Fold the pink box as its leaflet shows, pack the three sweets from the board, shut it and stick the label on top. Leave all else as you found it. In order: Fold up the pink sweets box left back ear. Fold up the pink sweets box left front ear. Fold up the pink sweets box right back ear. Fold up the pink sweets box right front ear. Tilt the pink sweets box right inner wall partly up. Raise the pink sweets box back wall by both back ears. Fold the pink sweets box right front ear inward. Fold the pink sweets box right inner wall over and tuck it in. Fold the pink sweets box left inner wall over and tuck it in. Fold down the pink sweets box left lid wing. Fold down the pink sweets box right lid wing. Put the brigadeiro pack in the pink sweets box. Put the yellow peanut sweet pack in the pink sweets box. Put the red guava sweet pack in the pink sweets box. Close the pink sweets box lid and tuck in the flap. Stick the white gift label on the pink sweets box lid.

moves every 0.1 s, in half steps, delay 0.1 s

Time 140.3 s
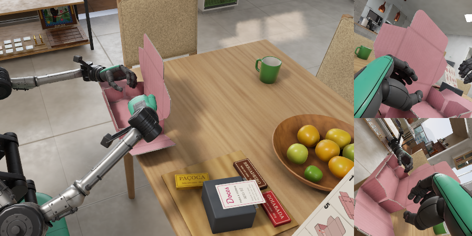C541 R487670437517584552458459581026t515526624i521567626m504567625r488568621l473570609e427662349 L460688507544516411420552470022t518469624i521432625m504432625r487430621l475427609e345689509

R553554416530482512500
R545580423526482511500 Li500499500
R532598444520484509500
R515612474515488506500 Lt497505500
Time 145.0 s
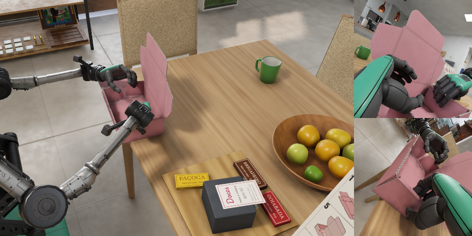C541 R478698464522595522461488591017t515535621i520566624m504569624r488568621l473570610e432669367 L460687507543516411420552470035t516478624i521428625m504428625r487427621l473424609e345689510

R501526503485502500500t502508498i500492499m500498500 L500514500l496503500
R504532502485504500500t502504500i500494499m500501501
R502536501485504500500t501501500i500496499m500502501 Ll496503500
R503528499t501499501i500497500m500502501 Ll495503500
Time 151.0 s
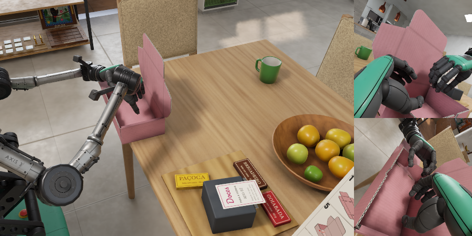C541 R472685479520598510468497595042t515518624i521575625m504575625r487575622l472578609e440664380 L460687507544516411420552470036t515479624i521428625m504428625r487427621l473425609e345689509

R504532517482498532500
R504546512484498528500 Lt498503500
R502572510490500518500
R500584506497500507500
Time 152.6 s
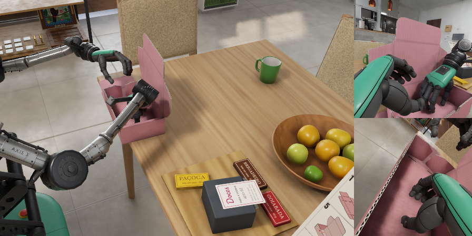C541 R471704482500600501467500594042t516517625i521574626m504575626r487575622l472578609e438666390 L454679510543554427416554491046t515484625i521423625m504423625r487423621l472420609e335683525

L486498512538504492500
Rm500500499 L486498512538506492500
Ri500503500 L486500514538506492500
Rt498503499 L485500515538506492500
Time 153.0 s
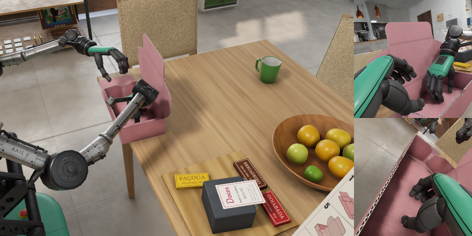C541 R471704482500600500467500594042t515518625i521575626m504575625r487575622l472578609e438666390 L451679513544568441419558507046t515484625i521423625m504423625r487423621l472420609e333680528

L483500515536506491500
L482502516536504491500
Rm500500501 L480504517538504492500
L480504517538506492500
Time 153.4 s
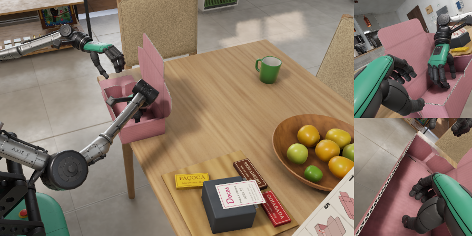C541 R471704482500600500467500594041t515519624i521575625m504576625r487575622l472578609e438666390 L447680517547579461424559527046t515484625i521423625m504423625r487423621l472420609e328677533

Rt499502500 L480504517538506492500
L479506519538504492500
L479506519538504492500
Ri501504500 L480506522538506492500
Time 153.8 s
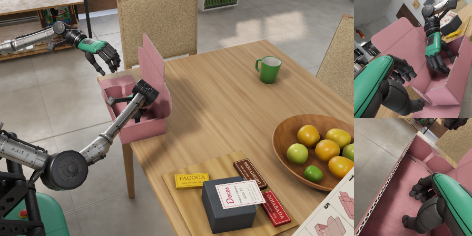C541 R471704482500600501467500594041t515519624i521575625m504575625r487575622l472578609e438666390 L443680522551584482428553545046t515484625i521423625m504423625r487423621l472420609e322673536

L477510523537506494500
Rm501500500 L477510525537506494500e466476514
Ri500502501 L475512524538504492500e462476512
L478510521531504493500
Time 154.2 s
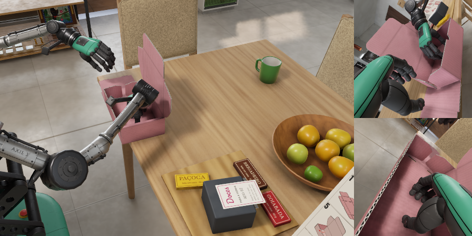C541 R471704482500600500467500594042t515519624i522577625m504575625r487575622l472578609e438666390 L438682528555583503433542561046t515484625i521423625m504423625r487423621l472420609e316669538

Rt499501501i500501501 L488508512519502497500
hold
Ri500501500m499500500
Rt500501500
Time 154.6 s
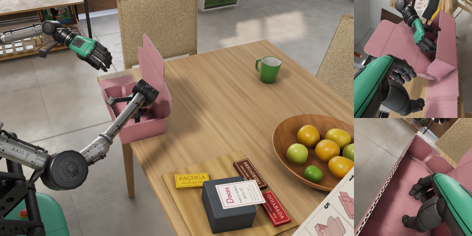C541 R471704482500600500467500594042t515519625i522577626m504575625r487575622l472578609e438666390 L436683529556582509434538565046t515484625i521423625m504423625r487423621l472420609e313668539

Ri499500500
Rt500500499
hold
Ri499500500 L501502503
Rt501501500i499500500
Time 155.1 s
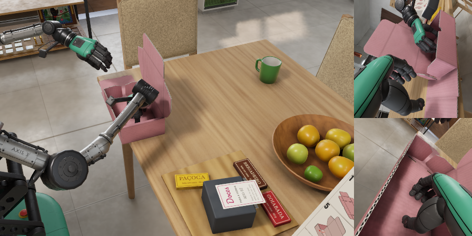C541 R471704482500600501466499594042t514518624i521576625m504575625r487575622l472578609e438666390 L436683529556582509434538565046t515484625i521423625m504423625r487423621l472420609e313668539

hold
Ri500499500
Lt500502500i500498500m500498500r500498500l500499500
L511500500493492506500t500503500i500497500m500497500r500497500l500497500
R501514498t501501501 L520500500486480512500r500497500
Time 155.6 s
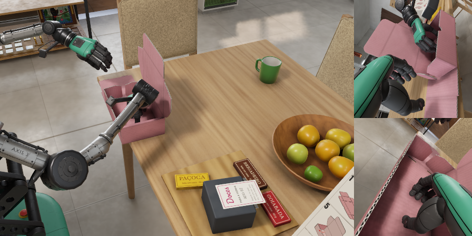C541 R471704482500600501466500594042t514518624i521576625m504575625r487575622l472578609e438666390 L437683530555583509432538563049t515485625i521421625m504421625r487421621l472418609e314668539

Rm501500500 L525498497482472516500
L525498497482472516500
L525498497482472516500
R502516496 L524500499482470516500
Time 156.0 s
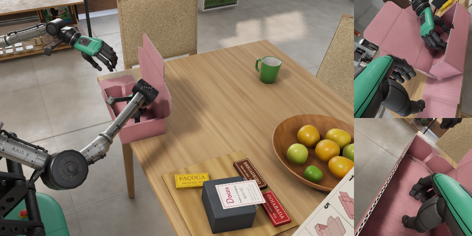C541 R471704482501600500467500594042t515518625i521576625m505575625r487575622l472578609e439666390 L441683529543590508418536544051t515486624i521420625m504420625r487419621l473417609e321670539

Rt502500500m499500500 L524500499481470518500
L524498499483472519500
Ri499498501 L522500500484472517500
L522502500482472516500
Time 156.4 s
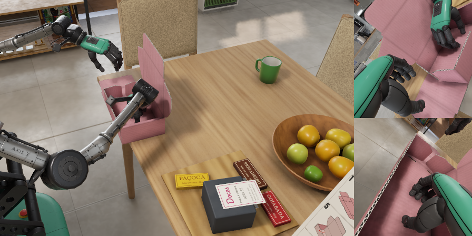C541 R471704482500600500466500594042t515518625i521576625m504575625r487575622l472578609e438666390 L445683529530595504407529522051t515486624i521420625m504420625r487419621l473417609e330674537

L520502500482470516500
Ri499499500 L520500498482472516500
L520502500484472517500
L520502500483472519500
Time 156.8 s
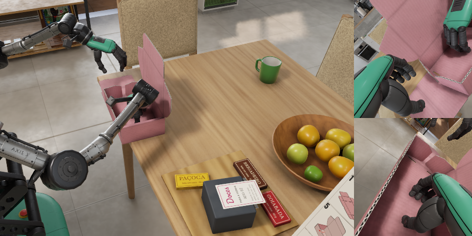C541 R471704482500600501466499594042t515518625i521575626m504575625r487575622l472578609e438666390 L448684528519598497402519499051t515486624i521420625m504420625r487419621l473417609e339675535

L520504500481470518500
Ri499499499 L520504500482472516500
L517510501484474517500
L517518501485476515500
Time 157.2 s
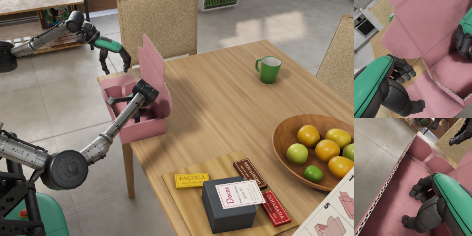C541 R471704482500600500466500594041t515519624i520575625m504575625r487575622l472578609e438666390 L451685528508599487403505478051t515486624i521420625m504420625r487419621l473417609e348676533

Rt501500500i500499500 L516548498489484511500
L516580494496492505500
Ri501499500 L521574470
L532540440
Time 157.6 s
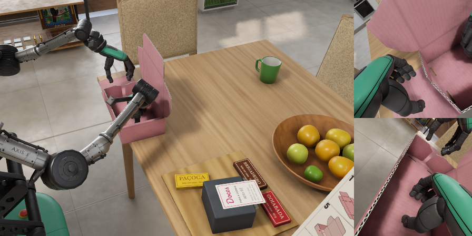C541 R471704482501600500467500594041t515518624i520575625m504575625r487575622l472578609e438666390 L454697526504598483405499470051t515486624i521420625m504420625r487419621l473417609e349679528

Rm501500500 L535512426
L528502434
Ri501500500 L506496481
Ri501500501m500500501 L483490534
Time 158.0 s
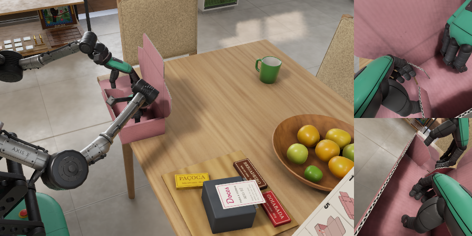C541 R472704482501600500467500594041t516519624i521575625m505575625r487575622l472578609e438666390 L459698514505598483405500470051t514487624i521420625m504420625r487419621l473417609e354680524

Rt500499501 L467478564t501500500
L458468563
Rt499499500 L456452549
Rm499501500 L459444537
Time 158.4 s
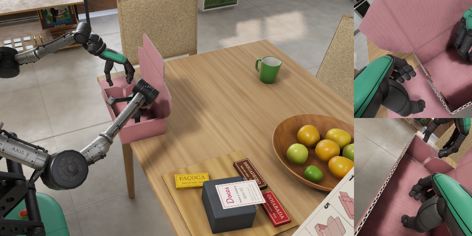C541 R472704482501600501467500594041t516519625i521574626m505575626r487575622l472578609e438666390 L451692526505598483405500470051t515487624i521420625m504420625r487419621l473417609e348678530

L472458521
Ri500501500 L489482511
Rm500501500
Rt498499500i500502500 L502500501
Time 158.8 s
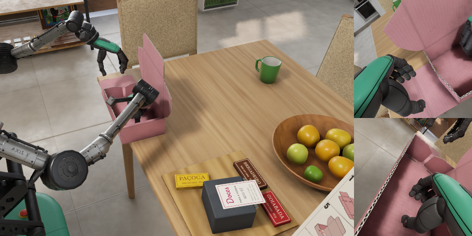C541 R472704482500600501467499594041t516518624i521574625m504575625r487575622l472578609e438666390 L447686529505598483405500470051t515487624i521420625m504420625r487419621l473417609e346677532

Rm500501500 L502502501t500502500i500498500m500498500r500498500l500499500
R499512497 L516512520507500503500t500507500i500493500m500493500r500493500l500493500
R499508497 L533526544514500508500t500512500i500488500m500488500r500488500l501493499
L546540556519498512500l501495499
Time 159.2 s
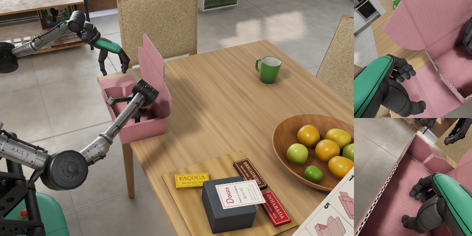C541 R471704482500600500467500594041t515519624i521575625m504576625r487575622l472578609e438666390 L450688533502599488405499470065t515493625i521413625m504413625r487412622l473411609e349675533

L548550551519498512500l500496499
Ri501502500 L547560539516498509500
Rt499499501 L545566527511500505500l499497499
L529560514
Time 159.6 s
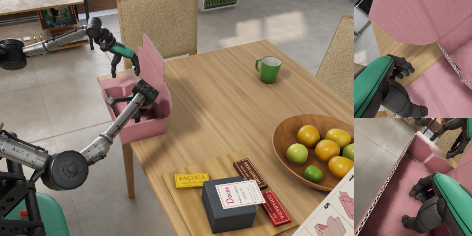C541 R471704482500600500467500594042t515519624i521576625m504576625r487575622l472578609e438666390 L459700542495600498405495469076t515499624i521408625m504408625r487407621l473406608e357673532

Ri501501501 L507546503
Rt499498500i500500501 L487526495
Ri499499500 L475512492
L470502489
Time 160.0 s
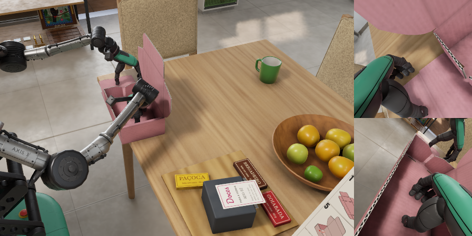C541 R471704482500600500467500594042t515518625i521576626m504576625r487575622l472578609e438666390 L458706542496600499405496469076t515499624i521408625m504407625r487407621l472406607e354675531

Rm500499500 L470502488
L470502488m500501500
Ri500499500 L472502488t500499500i500504501m500502500r500502500l500502501
L486476498498502499500t500493500i500503501m500501500r500505500l500505502
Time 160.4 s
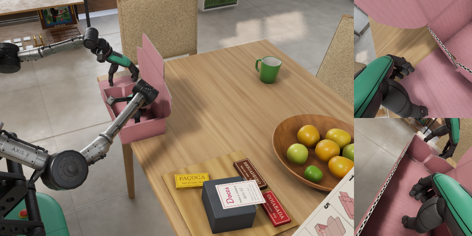C541 R471704482500600500467500594043t515517624i521575625m504575625r487575622l472578609e438666390 L452706539496600499405496469077t515499624i521406625m504406625r487407621l472406608e348676532

L504444510499504497500t500498500
Rm501501500 L509440515499514491500t500489500i500507500m500504500r500504500
Rt500501500 L501464509500524485500t501477499i500514500m500508500r500503500l500502500
L488486504498530480500t500498500i500501500m500503500r500504500l500502500
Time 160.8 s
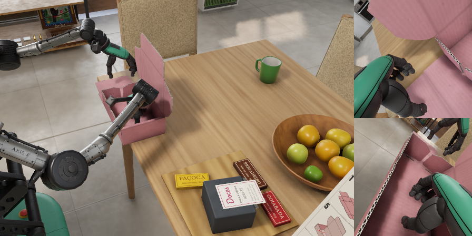C541 R471704482500600500467500594043t515517624i521575625m504575625r487575622l472578609e438666390 L452696541502600499403502478058t515486625i521416626m504410625r487413621l473411609e347674534

Ri500501500 L482490501499532478500t500503500i500501500m500505500r500504500l500504500
Rm499500500 L476492496499532478500t499508500i500499499m500505500
L470494494499532478500
Rt500502500 L463496491499532478500t500493499i500503500m500501500
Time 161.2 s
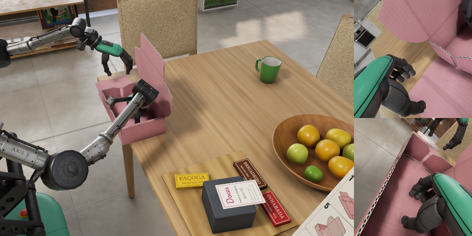C541 R471704482500600500467500594043t515517624i521575625m504575625r487575622l472578609e438666390 L448694540518598496402518500056t515489625i521417625m504416625r487417621l473415609e336674537

L456496486499532478500t500500499i500501500m500501500
L446498479498532480500t500501500m500501500
Ri499501500 L435500473498532480500i500499500
Rt500502500 L423502466498532480500e412492483
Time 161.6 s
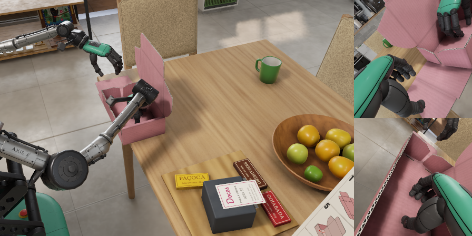C541 R471704482500600500467500594043t515517624i521575625m504575625r487575622l472578609e438666390 L438693536531594490408533522055t515488624i521418625m504417625r487417621l473415609e320672537

L417502461498530480500t500501500e410494471
Rt500503500i500501501 L439502470499522487500
L473502487
hold
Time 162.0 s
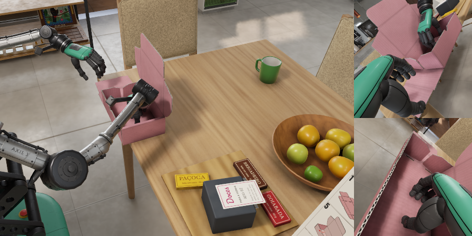C541 R471704482500600500467500594042t515519625i521575626m504575625r487575622l472578609e438666390 L426693530539591485416542535056t515489624i521418625m504417625r487417621l473415609e307671533

L502502501
Ri500501500 L500502500498502499500
L483504493497512497500
L463508485494526493500
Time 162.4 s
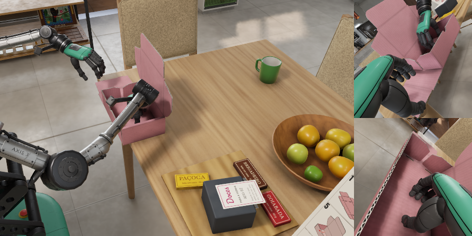C541 R471704482500600500467500594041t515519625i521575626m504575625r487575622l472578609e438666390 L426693530539590483417543536056t515489624i521418625m504417625r487417621l473415609e307671533

Rt499501500 L460514486492536488500
L471518492490540487500
L488526502490538487500
L501534507491534490500
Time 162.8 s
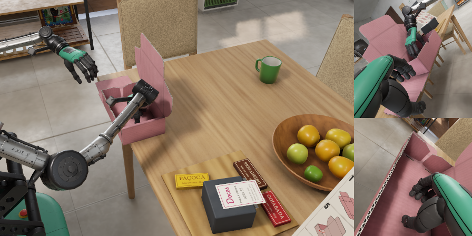C541 R471704482500600500467500594041t515519625i521575625m504575625r487575622l472578609e438666390 L419696527541585467434553554056t515489624i521418625m504417625r487417621l473415609e308674530

L520550519494522493500
L537562531
L535550525500502500500
hold
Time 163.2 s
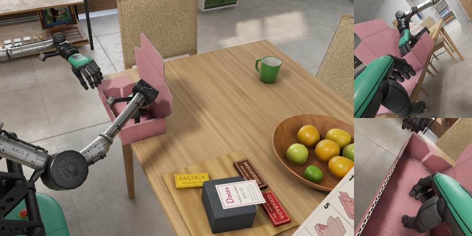C541 R471704482500600500467500594042t515519625i521575625m504575625r487575622l472578609e438666390 L423706531540583460441556558056t515489624i521418625m504417625r487417621l473415609e317677530

Rt499501499 L503502503502500501500
L500500500
Ri500501500
Rt500499500 L504500502
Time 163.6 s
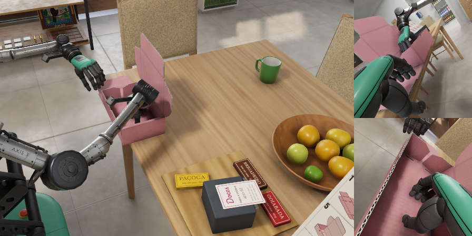C541 R471704482500600501467499594040t514520624i521575625m504575625r487575622l472578609e438666390 L424707531539583461441556559056t515489624i521418625m504417625r487417621l473415609e320677531

R501510498 L525500508
R501514498t501499501i500502500 L550498516
Rt501498501 L551478517497498497500
Rm501500500 L532454511495496496500
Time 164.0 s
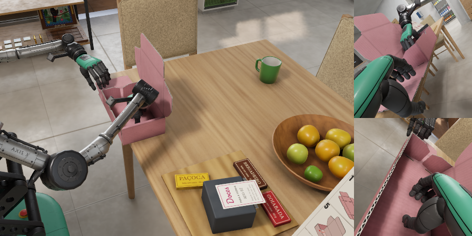C541 R472704482500600501467500594040t515520624i521575625m504575625r487575622l472578609e438666390 L432706534540582460442557558057t515489624i521418625m504417625r487417621l473415609e327677532

L514434502498494499500
L510424491503494503500
Ri501502501 L513422479508498508500t499498500
Rt501497501 L518426468511500511500
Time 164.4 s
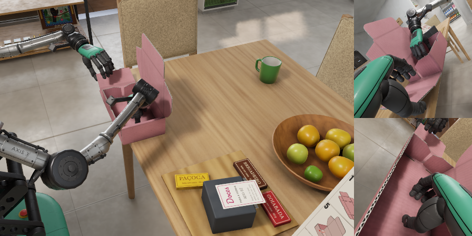C541 R472704482501600500467500594041t515519624i521575625m505575625r487575622l472578609e438666390 L434692532540584462439555557057t516490624i521418625m504417625r487417621l473415609e327675535

L522432457514500512500
L527436451514500512500t498498500
Rm499500500 L530444443512500514500
Rt500496500 L532452440512500514500t499497500
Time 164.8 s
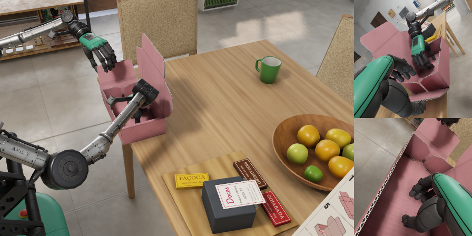C541 R472704482501600500467500594041t515519625i521575625m504575625r487575622l472578609e438666390 L439679523532590471434543562057t514490624i521418625m504417625r487417621l473415609e332670541

Ri501503500 L532464433512500514500
L535472428514500514500
L538482425514500514500
L536488429512500512500i500502500m500502500r500502500l500501500
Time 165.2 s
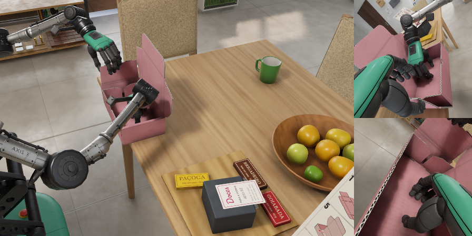C541 R472704482501600500467500594041t515519624i521575625m504575625r487575622l472578609e438666390 L446673509521596480430530565056t514489624i521418625m504417625r487417621l473415609e344667543

Ri500503501 L522482468512506498500t501499500i500505500m500507500r500507500l500506500
L500468522510514482500t501500500m500505500r500505500l500509500
Rt500495501 L486466564510520472500i500505500m500505500r500505500l500504500
L484478575509520469500i500505500m500505500r500505500l500504500
